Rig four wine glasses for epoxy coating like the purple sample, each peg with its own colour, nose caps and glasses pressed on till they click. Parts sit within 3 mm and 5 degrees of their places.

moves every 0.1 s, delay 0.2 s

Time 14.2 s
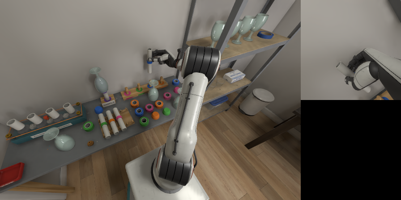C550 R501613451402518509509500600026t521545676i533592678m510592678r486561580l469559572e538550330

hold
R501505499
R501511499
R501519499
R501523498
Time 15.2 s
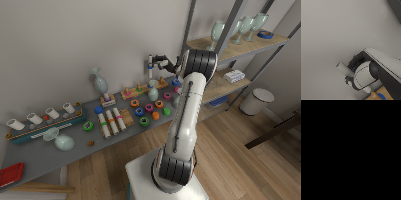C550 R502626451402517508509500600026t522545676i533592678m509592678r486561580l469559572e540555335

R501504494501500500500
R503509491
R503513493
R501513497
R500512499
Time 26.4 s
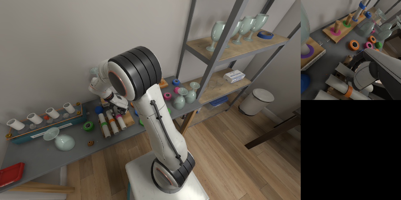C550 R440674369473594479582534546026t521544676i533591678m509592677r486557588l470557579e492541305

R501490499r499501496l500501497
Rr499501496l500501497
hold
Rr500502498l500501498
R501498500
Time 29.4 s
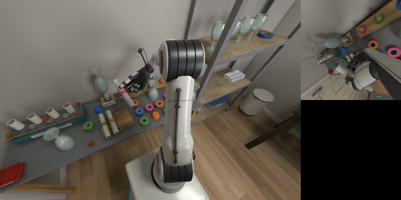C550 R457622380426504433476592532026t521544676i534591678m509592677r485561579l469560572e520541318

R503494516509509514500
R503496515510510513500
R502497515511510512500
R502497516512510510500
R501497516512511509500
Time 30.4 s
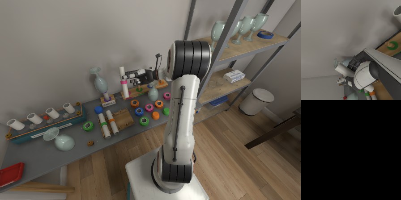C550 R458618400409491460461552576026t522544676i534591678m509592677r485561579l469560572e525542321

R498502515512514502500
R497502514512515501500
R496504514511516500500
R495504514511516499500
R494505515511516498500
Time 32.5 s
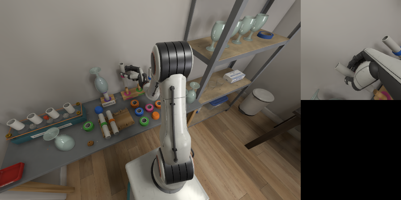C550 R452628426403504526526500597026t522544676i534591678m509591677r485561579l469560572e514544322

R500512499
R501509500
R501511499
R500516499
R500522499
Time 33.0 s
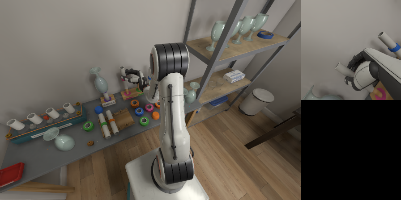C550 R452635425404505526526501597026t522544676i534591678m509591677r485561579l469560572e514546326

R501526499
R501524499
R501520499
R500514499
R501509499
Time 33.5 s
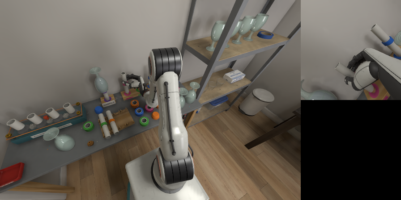C550 R452647425403505526526501597026t522544676i534591678m509591677r485561579l469560572e512554335

hold
R500500499
hold
hold
Rt505533488i497481494m499484493
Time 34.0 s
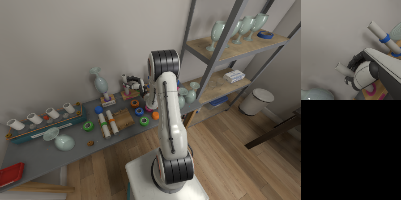C550 R452651425404504526526501597026t522544676i534591678m509591677r485561579l469560572e512557339

R501499499t502512497i499494498m500494498
Rt500499500i500501500m500501500
Rt500499500i500501500m500501500
Rt500498500i500501500m500502500
R500497499t500498500i500502500m500502500
R500492499t500494500i500505500m500505500r500499502l500499502
R500484499t500491500i500508500m500508500l500500504
R501474499t499493500i500506500m499505500r500497508l500498505
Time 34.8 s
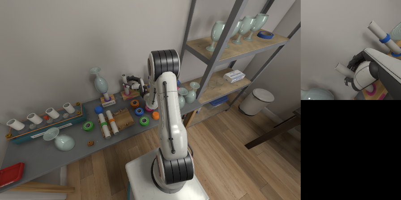C550 R452651425404505526526501597032t522541676i534594678m510594678r485561579l469560572e512557338

R501467499i500502500r500498506l502497508
R501465499500500499500l501498505
R500466499499500498500t500502500i500497500m500498500r500499508l501498506
R500470499497501497500t500506499r500499506
R499470498496501496500t500502500l501499503
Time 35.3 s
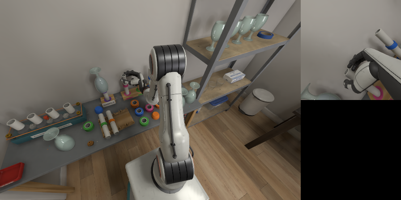C550 R452637425404505526526501597047t521532676i534600678m509601678r486558587l469557581e513548328

R499466496495501494500t500506499i499497499m500497499l501500500
R499462495493501492500t500498501i499500500m500499500r500500501l501500501
R498461493492501491500i500501500
R497461491492500491500
R497467490493500492500t500499500
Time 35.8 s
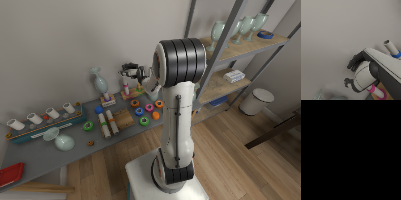C550 R451620424405517526528507596038t522538676i533597678m509598677r486557593l470556584e516536307

R498471491494501493500
R498477492495501494500
R497480493496500495500
R497485493496500495500
R498486494497500496500
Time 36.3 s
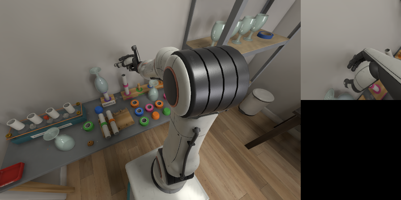C550 R450604420409533525531516594042t521535677i534598678m509598678r486557594l470555585e520530285

R498487493497500497500
R498489493497500497500
R498489494497500497500
R498490494497500497500
R497490493498500497500
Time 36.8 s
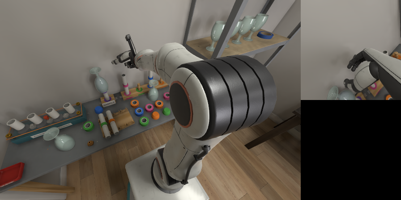C550 R449597416412541523533519592042t521535677i534598678m509598678r486557594l470555585e522530277

R497490493498500497500
R497491493497500497500
R498491493497500497500
R497491492497500497500
R497491491497500496500
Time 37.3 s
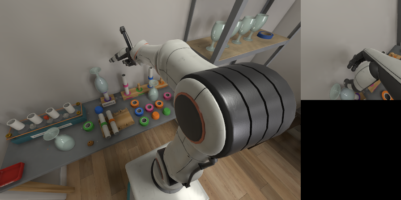C550 R447592413415547522535522591042t521535677i534598678m509598678r486557594l470555585e523530273

R496491489496500496500
R495491488496500496500
R494490486496501495500
R493490483495501494500
R491491478493501492500
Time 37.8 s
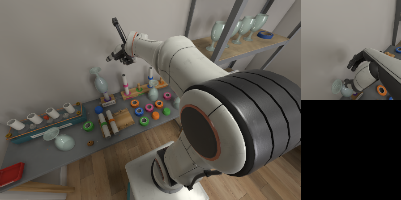C550 R445588407418554519538525589042t521535677i534598678m509598678r486557594l470555585e525530269

R489494474492501491500
R486499468490501489500
R484506463488501487500
R484515463488501486500
R484522466487501486500
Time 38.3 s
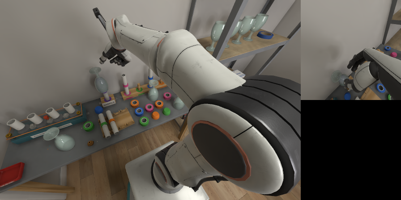C550 R440586394428568514545530584042t521535677i534598678m509598678r486557594l470555585e528530267

R485529470486501486500
R487535474486501486500
R489539477485500486500
R490541481485500486500
R490544484486501486500
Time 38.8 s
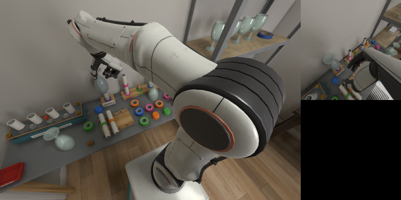C550 R434599376449586500558535573042t521535677i534598678m509598678r486557594l470555585e522530275

R491546486486501486500
R493547488486501486500
R494549490486502486500
R495551492487502487500
R496552494487502487500
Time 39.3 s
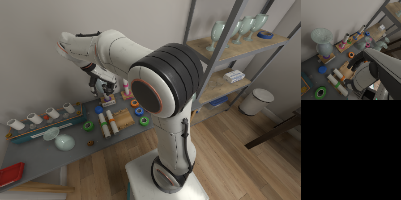C550 R430623367473594477570535562042t521535677i534598678m509598678r486557594l470555585e504533291

R497553496488502487500
R497553498489502488500
R498547498490501491500
R499538499493501493500
R501527500495501495500
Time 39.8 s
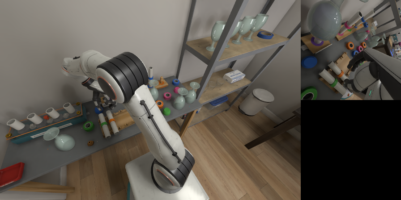C550 R428652363496590456581529551042t521535677i534598678m509598678r486557594l470555585e482547309

R501518500497501497500
R501508500
hold
hold
hold
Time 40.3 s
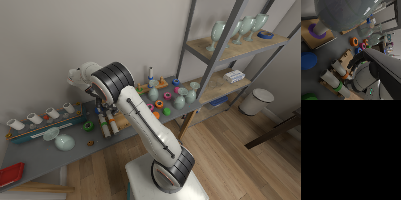C550 R428666362503585448585525547042t521535677i534598678m509598678r486557594l470555585e473557316

hold
R501504501
R502510502
R502516503500499500500
R502520503500499501500
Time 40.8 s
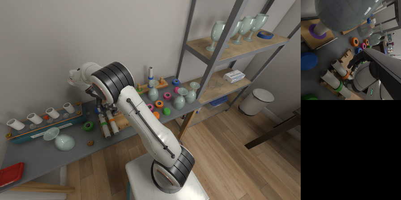C550 R428668363503585448584526547042t521535677i534598678m509598678r486557594l470555585e473557317

R502520502
R502517501
R501513500
R501510500t500503500i500498500m500498500
Rt500505500i500496500m500495500
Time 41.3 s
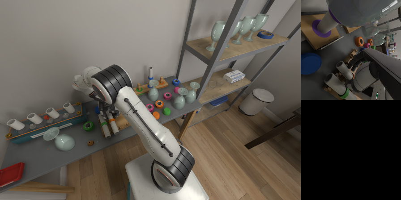C550 R429678364503585448584526548042t521535677i533598678m509598678r486557594l470555585e471562319

R500500499t500505500i501500500
R499498499t499500500i500501500m500495500
R499498499t500499500m500495500
R500499499
R500499499m500495500
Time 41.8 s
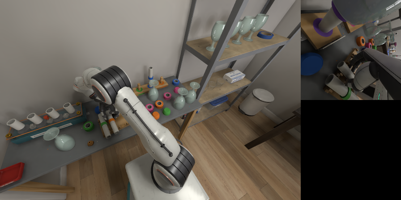C550 R428680364503585448584526548036t521538677i534599678m509592678r486557594l470555585e470563320

Rm500495500
R501498499t500502500m500500499
R501492499t501516496i500493498m500495497r500501498l500500498
R501485500t502528492i499487497m499490495r500500496l501500496
R501477500t503534489i498484496m499484494r500500496
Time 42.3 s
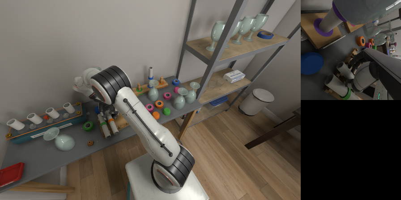C550 R428680363503585448584526548035t521537677i533598678m509589678r486557594l470555585e470563320

R501472500t503533488i498486496m499479491r500500496l501501496
R501474499t502531489r500500496l501501496
R501481499t502534487i498482495m499476489r500501496
R501490500t502538485i498480494m498474488r500501496l501501497
R501496500t502539484i498480494r500501496l500501497
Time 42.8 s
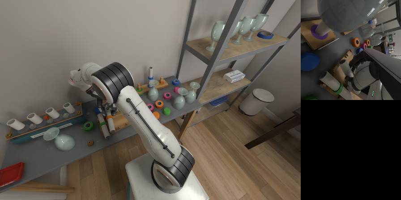C550 R428668364502586449584526548026t523545675i533593677m509591679r486557588l470556579e473558317

Rr500501496l500501497
Rr500501496l500501497
hold
R502492500501499500500t501539484m499474487r499502498l500501498
R502484500502499501500
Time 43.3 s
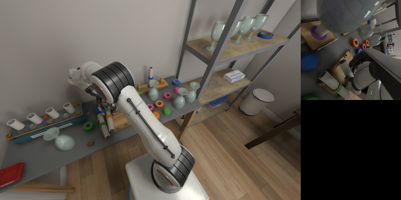C550 R428666364503585448584526548026t523545675i533593677m508590679r486558582l470558574e473557317

R503473500503499503500
R505464501505498504500r500502499
R508455504507498505500
R511450508508497506500
R516449512509497507500
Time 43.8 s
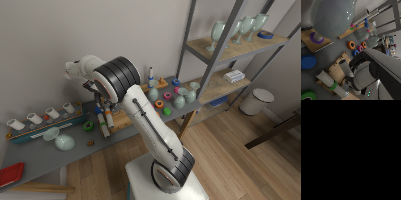C550 R429653364500589454581527552026t523545675i533593677m508590679r486561580l469559573e478551312

R521451515509497507500
R524454519509497507500
R526457522510496507500t500539484
R530461525511496508500
R533464526511497508500
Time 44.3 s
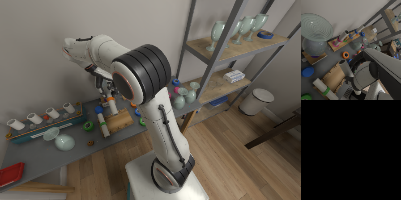C550 R438627374489595470574528561026t523545675i533593677m508590679r486561580l469559573e496538300

R535469528511497508500
R537472531512496508500
R538476532512496508500
R538479532512497509500t499538484
R539482533512497509500
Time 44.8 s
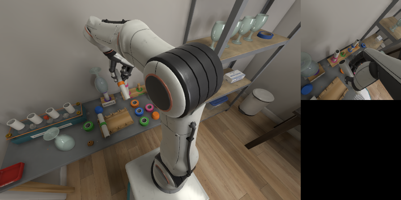C550 R456610391475596489564525572026t523545675i533593677m508590679r486561580l469559573e513531288

R540485534513497509500
R541489535513497509500
R541492535513497509500
R540494535513497508500
R538496533512498508500
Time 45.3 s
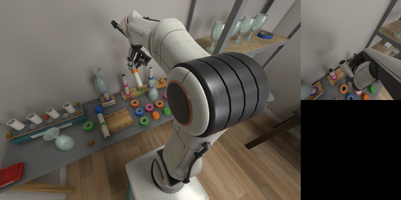C550 R476602411458591506554519582026t522545675i533593677m508590679r486561580l469559573e521530279

R536499531511498507500
R533502528510498507500
R529503525509499506500t500538485m499473486
R526504523508499505500
R524504522507499505500
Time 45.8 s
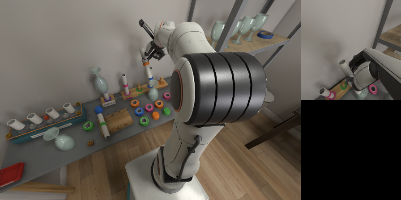C550 R495601428445581520547510588026t521545675i533593677m508590679r486561580l469559573e522530282

R524505521506499505500
R524506520507499505500
R523508520507499505500
R522510521506499505500
R523511522506499505500
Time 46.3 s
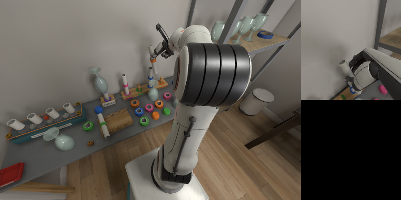C550 R507603440437573527543503590026t521545675i533593677m507590679r486561580l469559573e524531291

R524513522507499505500
R525517523507499506500
R526523524508498507500
R527529524508498506500
R522532520507499506500
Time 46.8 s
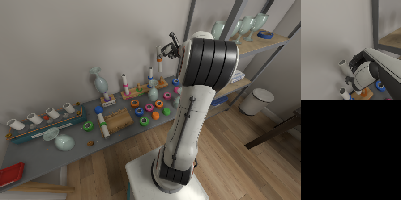C550 R520610453430563533539496592026t521545675i533593677m507590679r486561580l469559573e530535306

R514532514507499505500m500472485
R507526507505499504500
R503518502503500503500
R500508499
hold
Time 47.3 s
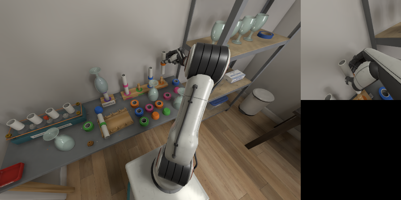C550 R529625461424553536537489592026t521544675i533592677m508590679r486561580l469559573e539545322

hold
R499499499
R499499499
hold
R498499498
R497498498t500537486
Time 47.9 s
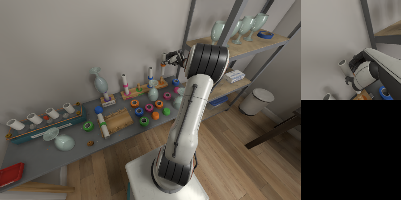C550 R529626461423553537537489592026t521544675i533592677m508590679r486561580l469559573e539546324

hold
hold
hold
R500504497499500501500
R500510495498500502500
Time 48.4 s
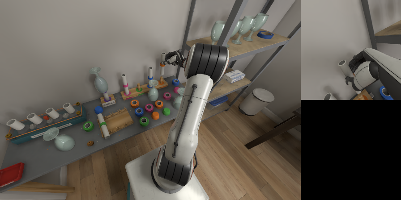C550 R528626461423553537537489592026t521544676i533592677m508590679r486561580l469559573e539546324

R500513496498500502500
R500512498
R500511499
R500509499
R500512499
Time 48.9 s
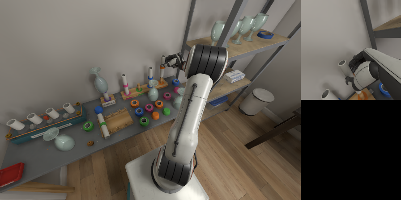C550 R528632460422552536537492592026t521544676i533592677m508590679r486561580l469559573e540548325

R500517498
R500522498
R500525499
R499524499
R499518499
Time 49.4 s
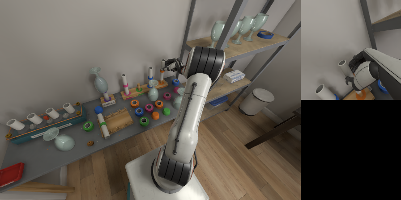C550 R528642460422552536537492593026t521544676i533591677m508590679r486561580l469559573e541551329

R500512498
R500508498
R500503499
hold
hold
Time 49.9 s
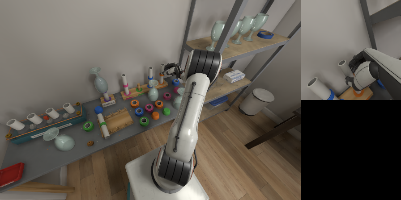C550 R528650460422552536537492592026t521544676i533592677m508590679r486561580l469559573e543555334

Rt500529490i498486496m499478489
Rt500510498i499495499m500492497
R499499499t500499500i500501500m500501500
R499498499t500499500i500501500
R499492499t499499500i500502500m500503500
R500484499t499498500i500502500m500503500
R500472499t500494500i500506500m500507500r500499502l500499502
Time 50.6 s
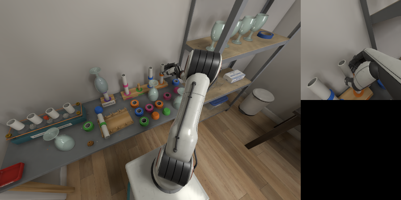C550 R528650460422552536537492592030t522542676i533594678m509591679r486561580l469559573e543555334

R500464498t500491500i501509500m500509499r500500505l501498505
R500458498t501493500i501507500m500506499r500497508l500498504
R499458498t500498500i501500500m500501499r500499504l501498508
R493466493502496498500i500496501r500496506
R485476486503492497500r500498506l501499506
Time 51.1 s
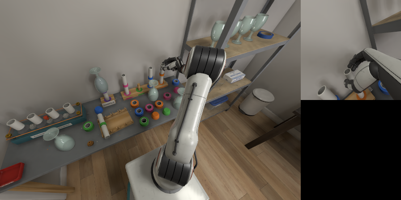C550 R528635460422552536538492592047t521533676i534602678m509600678r486560585l469557577e540549327

R476486478505488496500i500498500r500498505
R468491472506486495500r500500503
R465496469506484494500r500501502
R465499469506483493500
R466502470506483494500
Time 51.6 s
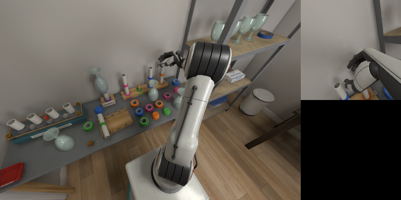C550 R518624451421555527522484596043t521534676i534598678m509599678r486556592l470555584e537543319

R467502471506482494500l500500501
R469503471507482494500
R469504472507482494500
R469505473506482494500
R470505474506483494500
